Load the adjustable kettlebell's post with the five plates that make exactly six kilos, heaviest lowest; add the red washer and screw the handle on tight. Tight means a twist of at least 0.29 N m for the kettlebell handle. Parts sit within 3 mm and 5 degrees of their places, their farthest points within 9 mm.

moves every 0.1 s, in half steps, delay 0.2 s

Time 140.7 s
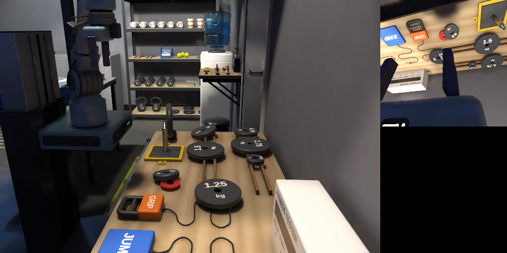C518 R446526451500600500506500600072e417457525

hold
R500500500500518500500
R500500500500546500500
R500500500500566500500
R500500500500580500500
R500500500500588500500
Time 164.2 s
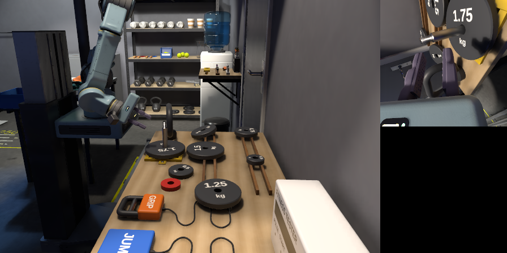C518 R464581495585552495449583477026e440483524

R549492474483496532500e540488561
R551502475485494533500
R550512477485494533500
R549520479482496534500
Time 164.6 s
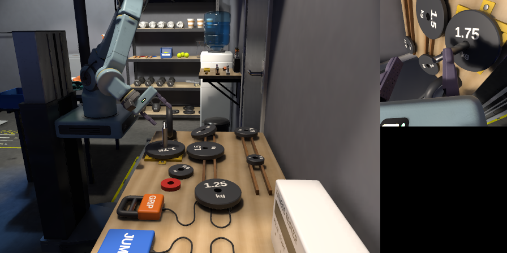C518 R474578489571570490432564465063e450477541

R548524482482496534500
R546528486485494533500
R544532487485494533500
R545534490485494533500
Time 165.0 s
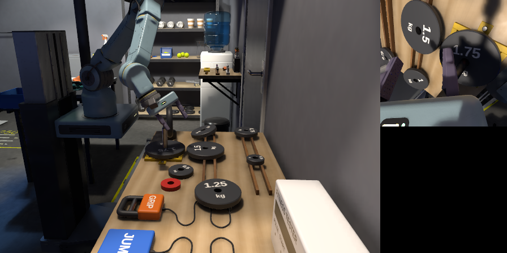C518 R485582485552584482420540456063e461481551

R544536492483496532500
R541538495483496532500
R533532498487496527500
R522524498490496520500
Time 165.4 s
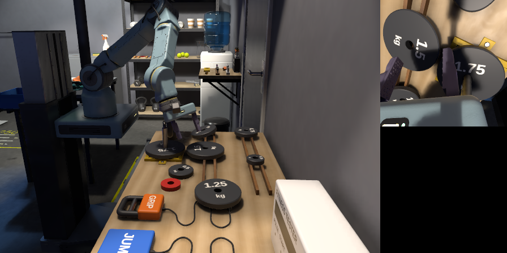C518 R494590483531591473415514449063e474491559

R513514501494498510500
hold
hold
R498500499
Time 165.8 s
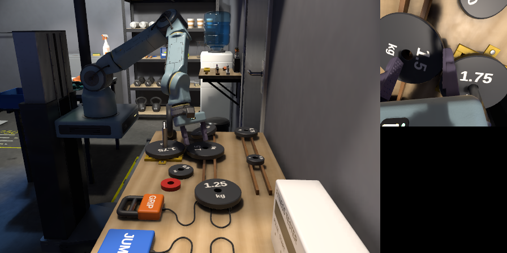C518 R499594483520593468415500447063e482500566

hold
hold
R500516500502500501500
R503530499
R503530499
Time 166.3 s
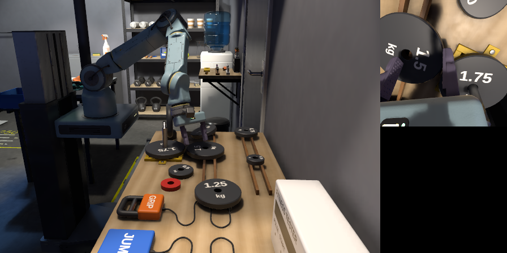C518 R498594483520593468415500447063e482500566

R499522502
R497518503
R497512501
R499508504503500503500
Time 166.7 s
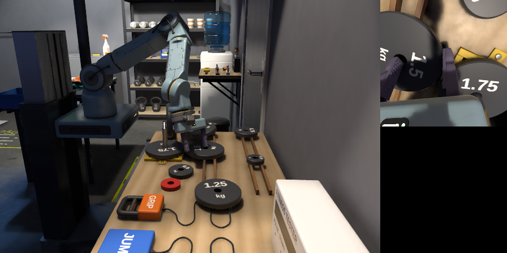C518 R499600483520593469415500447063e484503564

R498506506509500506500
R498508506517500511500
R497510503524498516500
R499512502528498517500
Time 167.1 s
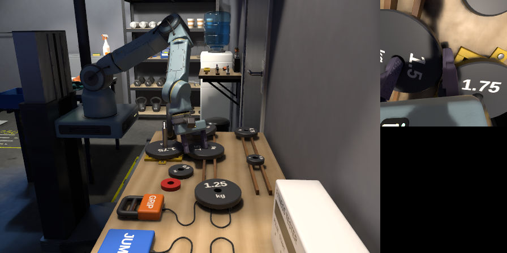C518 R498602483518594473415501448063e485505563

R499512502528498517500
R498514499525498518500
R499514497524500516500
R501508498513500510500
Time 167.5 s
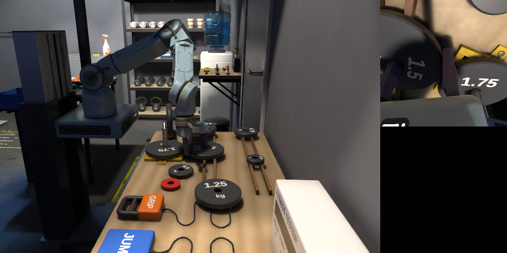C518 R498604484506600492415501447063e486510558

hold
hold
R500502500500500500460
R500502500500500500460
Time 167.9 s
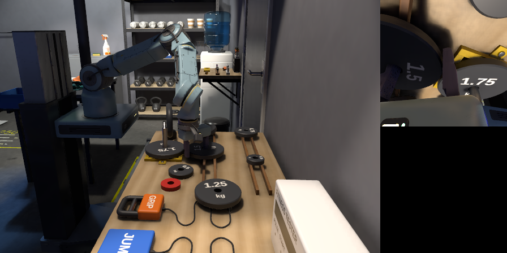C518 R498605483500600500415500447063e486514553

R498502499499502502460
R495502496497502501460
R495502496497500501490
R495502496499500502490
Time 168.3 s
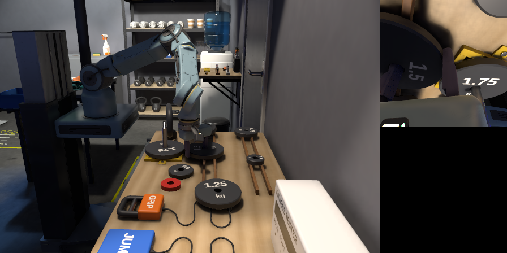C518 R499605484500600501415501447058e486514553

R495502496499502502490
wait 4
R495478496
R493456495
R488444493501506498500
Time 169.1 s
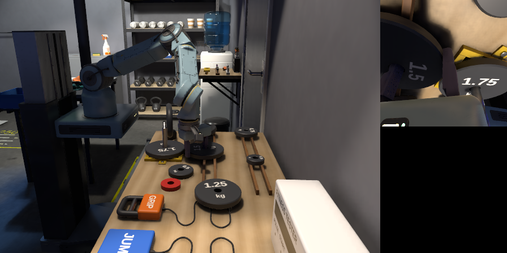C518 R499605484500600501416501446058e486513553

R474434485502512494500
R445442470503518493500
R423454461501524492500
R408466455500526494500
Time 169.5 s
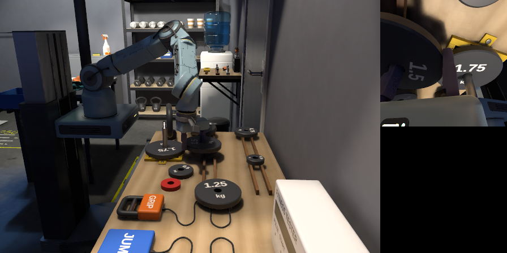C518 R495597482496600499413497450058e484509554

R405472458502528494500
R405480463502526494500
R401488463502526494500
R399500467502528494500
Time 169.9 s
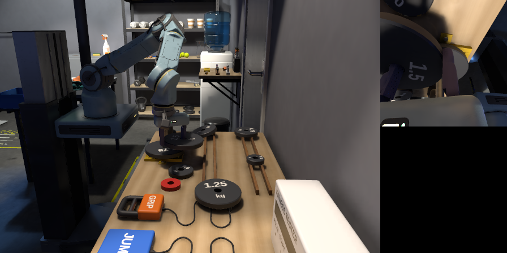C518 R477590473497600500405497468058e479504547

R405510473500526494500
R412524483500524494500
R426538490500524494500
R450552502500522494500
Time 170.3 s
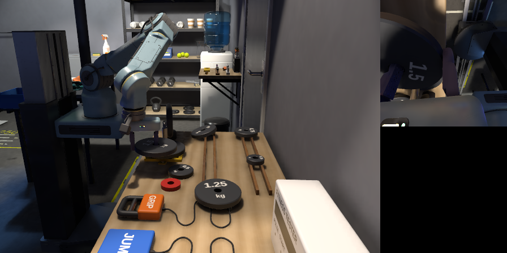C518 R455592465497600500401497488058e473505536

R471558508500518494500
R491544507
R499524504498502493500
R501504503
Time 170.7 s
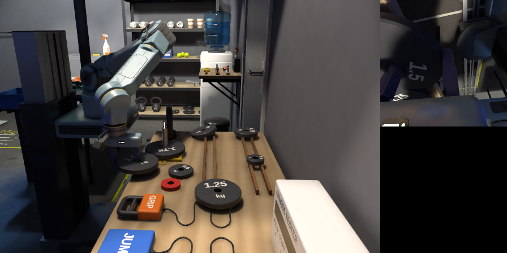C518 R443604464497600501400497505058e472512529

hold
R502494501500500496500
hold
R500502500499500497510
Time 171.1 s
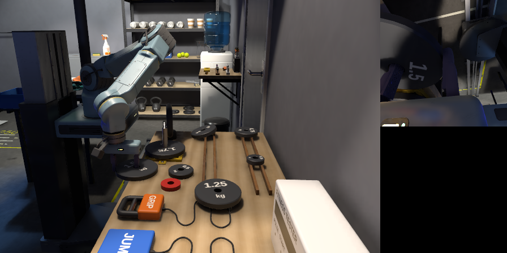C518 R443609465499600501400499506058e472514527

R498502499501500498505
R497500501
hold
hold
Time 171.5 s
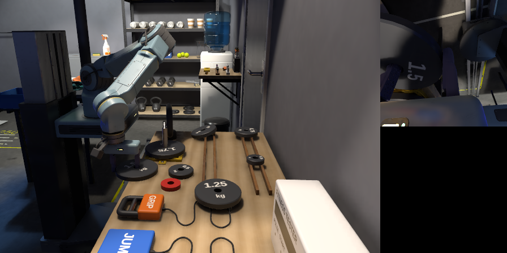C518 R442609465499600501400499506062e472514527

R500502500
hold
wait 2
R500482500
R497464501499500497500
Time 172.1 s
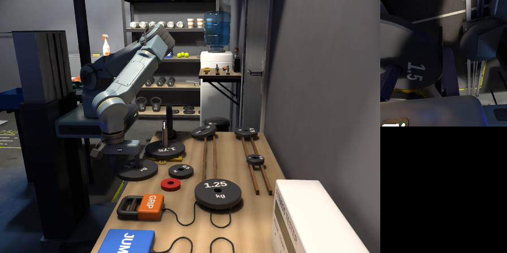C518 R442609465500600501400500506063e472514526

R497468501497500486500
R497488501499500476500
R496498499499500470500
R496502499499500465471
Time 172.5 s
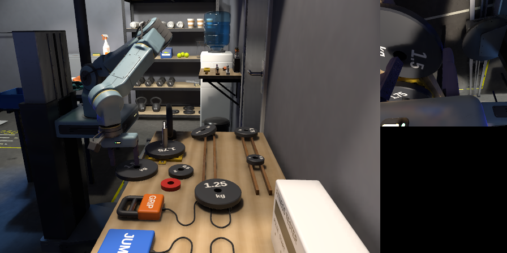C518 R442603465507600500400507506063e469509527

R497504501498500463500
R497504501498500463500
R500504500497500464500
R498506499497500464500
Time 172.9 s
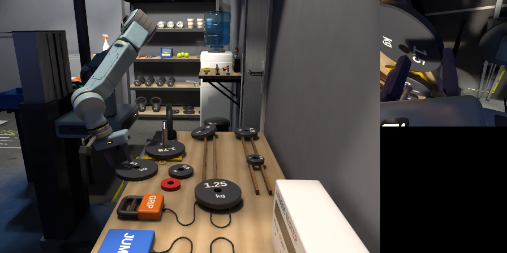C518 R441604465533595499406533505043e457503519

R498506499498500463500
R498504499498500463500
R500506500497500464500
R499506502497500464500
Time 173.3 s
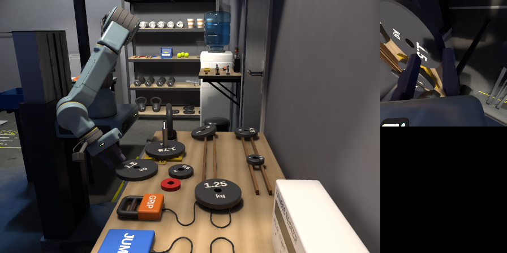C518 R441605465557582497418557505034e444501510

R500506500497500464500
R498506499499500463500
R500508500499500463500
R498508499498500463500
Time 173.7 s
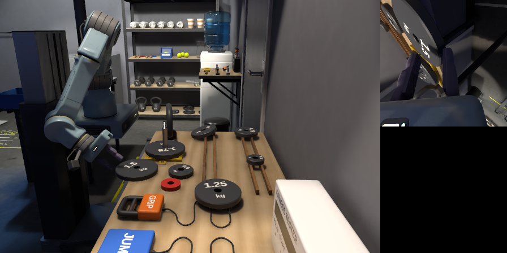C518 R441606465577564496436577503034e431504501

R499508502497500464500
R499508502497500464500
R500506500497500464500
R498508499498500463500
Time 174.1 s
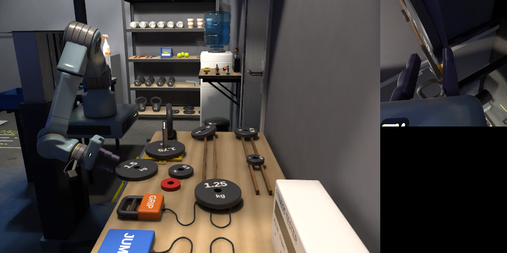C518 R441608465591540495460591502034e417511493

R498508499498500463500
R498506499499500465500
R500504500498500471500
R500504500498500478500
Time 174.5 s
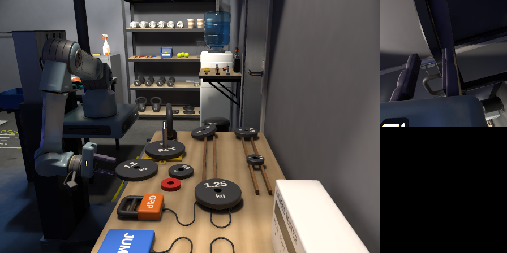C518 R441609465599513495487599501034e403522487

R500502500499500487500
hold
R500500500
hold
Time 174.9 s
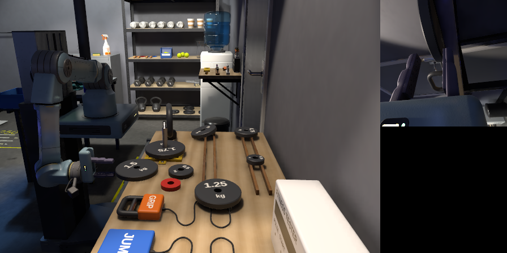C518 R441610465600500495500600500034e394530485

R503500499
R518500498
R536500497
R548500498
R553500497500502500487
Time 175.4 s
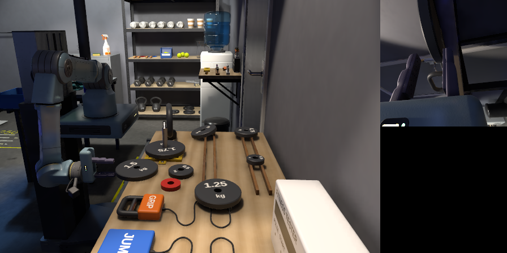C518 R442610464600500495500600500034e395530485

R545496496
R531492497
R515492500
hold
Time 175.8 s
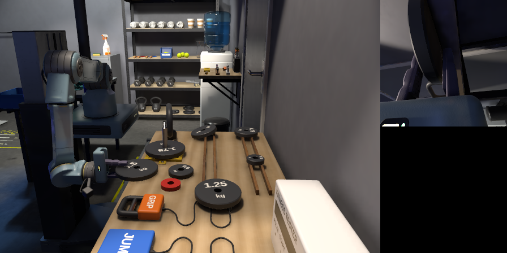C518 R453610464600500494500600500022e404530485

R500500500
R500500500500500500479
hold
R500500500
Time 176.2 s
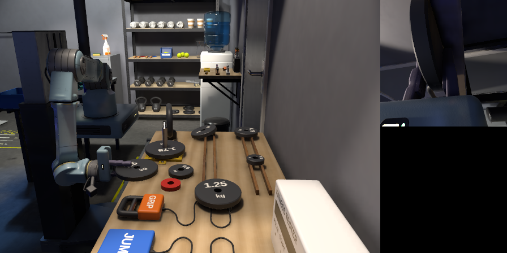C518 R455609464600500494500600500021e405529486

hold
hold
hold
hold
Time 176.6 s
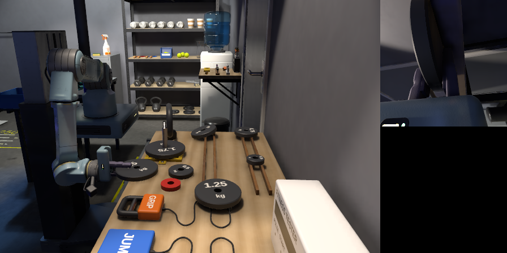C518 R455609464600500494500600500016e406529486

hold
R501476503
R502448505
R508412518
R513392533
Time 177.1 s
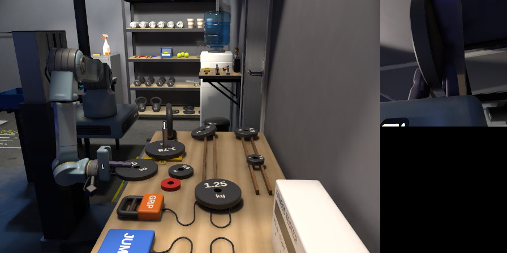C518 R454608464600501494499600501016e406528486

R522392547
R529402559
R535414570
R541426576
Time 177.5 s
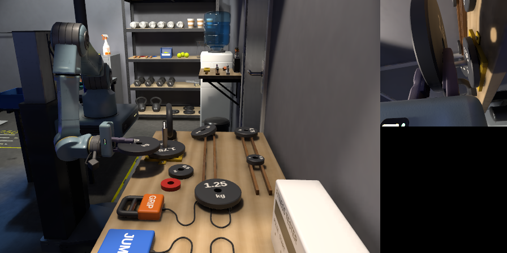C518 R457588471600502494498600500016e409508494

R548448579
R551470578e524474527
R549494567e522498509
R539508548
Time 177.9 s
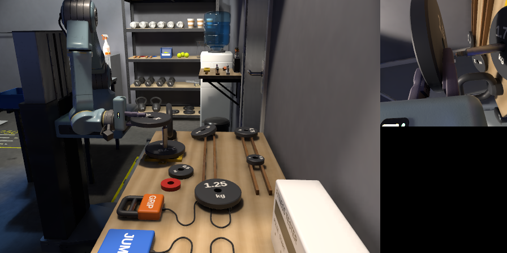C518 R466574487600502493498600500016e415492504

R521510523
R506500507
hold
hold
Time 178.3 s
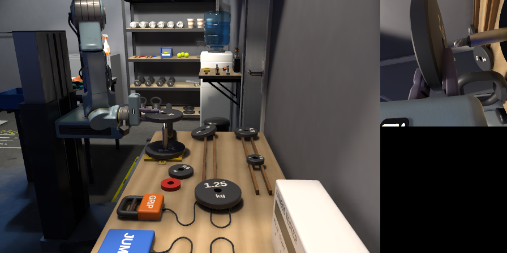C518 R474575498600502494498600500016e420492505

R499508502498500493500
R499522502497500490500
R500532500498500493500
R500530500499500497500
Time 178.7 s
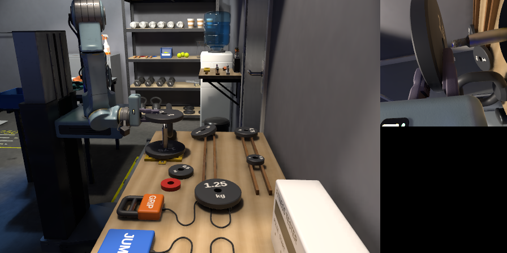C518 R474576498600501494499600500016e420494504

R499536502500500500500
R499542502502500501500
R499550502501500503500
R499552502499500504500
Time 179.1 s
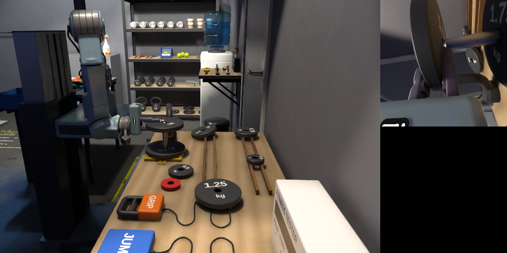C518 R474584498600501494499600499016e420502499

R500542500499500502500
R500524500500500500500
R499508502500500500500
hold
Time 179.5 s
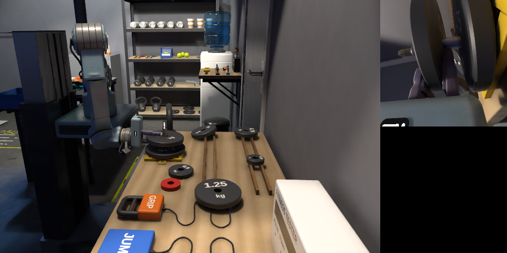C518 R474596498600506494494600500016e423512495

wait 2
R500494500
hold
R500498500501500498510
hold
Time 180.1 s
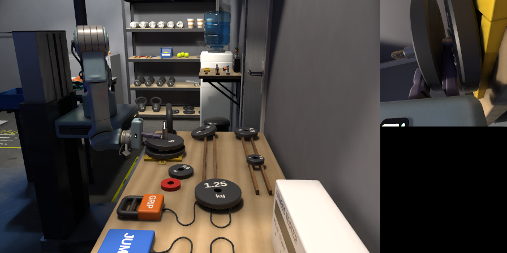C518 R474598498600508494492600500016e424513495

R500496500499500497500
hold
hold
hold
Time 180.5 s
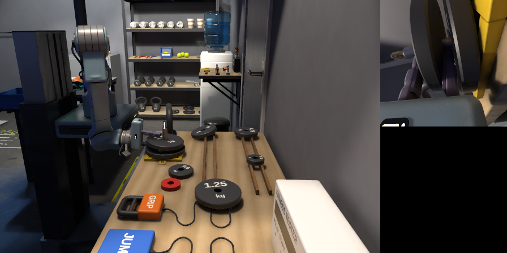C518 R474598498599508494492600500026e424513495

R482496502
R462498504
R445498504
R442496505500500500500
R445488502499500504500
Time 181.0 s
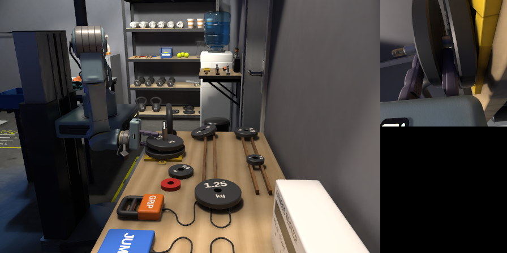C518 R471598498600508494492600500026e421513494

R453478499496500509500
R467458487493500519500
R478440470488500525532
R498458456488498530500e539414565
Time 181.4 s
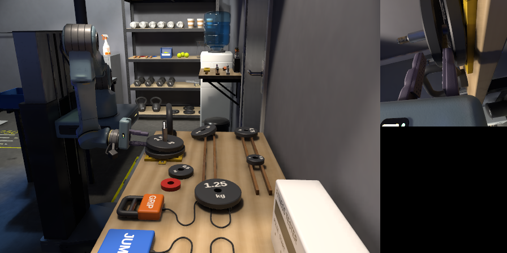C518 R462598499599512495488599499026e415510494

R516478442488500532500e552438559
R522488438487500533500e560456554
R529496436488500536500
R534502436489500534500
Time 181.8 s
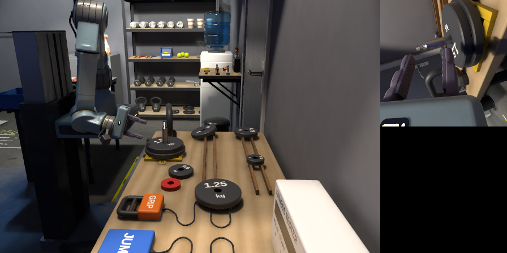C518 R460589489594532493467594490048e423492507

R537504439487500533500
R540508443486500535500
R543508446488498536500
R544508449489498534500
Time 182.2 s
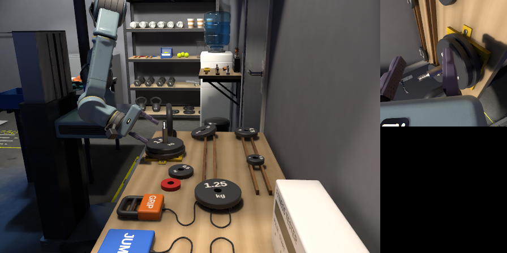C518 R467588476583555489444581481058e437488516

R547510447489500534500
R550512449488500536500
R550510451486498535500
R551510453486498535500
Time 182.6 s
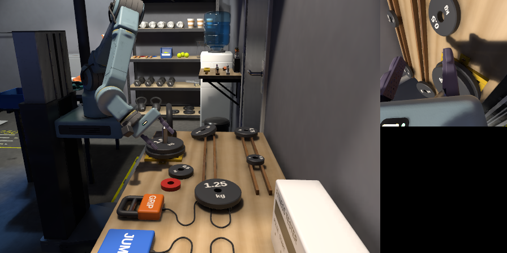C518 R477590464567573484426562474058e449490524

R551512453489500534500
R553512454489500534500
R554510455486498535500
R556510457486498535500
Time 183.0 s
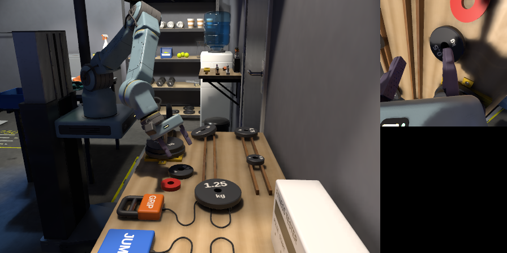C518 R488592454546586477413539469058e462497529

R555510459489498534500
R545510468491498529500
R533508476492500520500
R518504488496500511500
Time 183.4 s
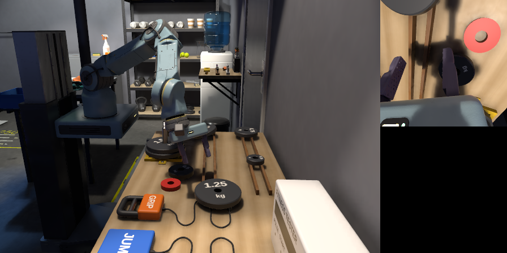C518 R500594444524592469407512465058e475512533

hold
hold
hold
B500499500
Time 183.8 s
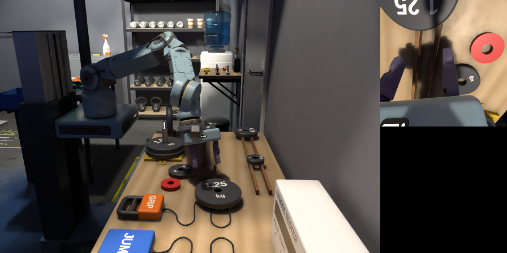C518 R505595441514593466406501465058e480520534

B500491500
B500476500
B500461500
B500454500
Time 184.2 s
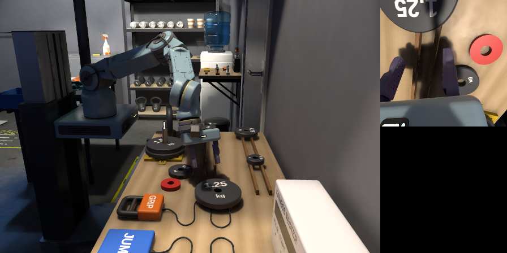C518 R505594439515593465406501465058e479520533

B500455500
B500463501
B500479501
hold
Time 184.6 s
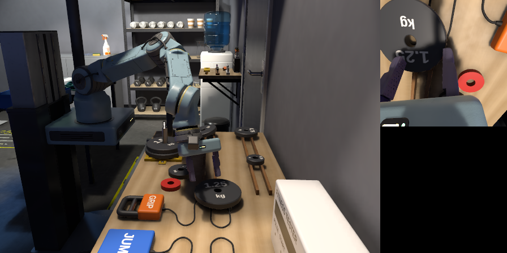C518 R503595419515593466406502465058e478520514

hold
hold
hold
hold
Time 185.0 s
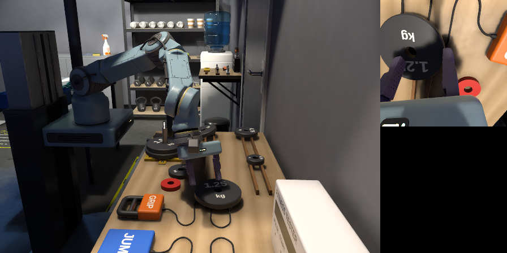C518 R503595417515593466407502464058e478520509

R500516496504502501500
R498530493507502505500
R500532496505502504500
R499524502
